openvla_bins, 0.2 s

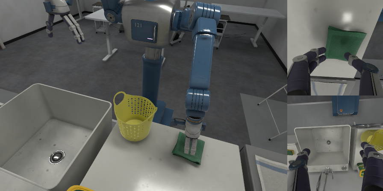R -324 -243 652, -4 75 66, 95 23 -21, 126, tips 0 -75 146, 12 74 147, -12 74 147. L 192 200 649, 9 79 60, 32 -60 74, 46, tips 0 32 145, 12 -31 147, -12 -31 147. Camera 650, 4 -75 -66

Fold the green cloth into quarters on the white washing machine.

128 128 128 128 128 128 255 128 128 128 128 128 128 128 128 128 131 126 131 130 93 105 102 128 129 128 128 127 128 128 126 128
